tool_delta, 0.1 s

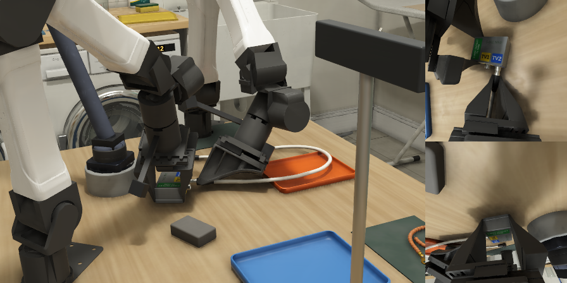R -100 439 881, 4 93 37, -99 0 11, 49. L -41 435 936, -51 77 -39, 6 49 87, 13. Camera 1254, -2 36 93, 100 5 0

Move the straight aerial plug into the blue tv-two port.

R500500500500500500490 L501500501500500499490
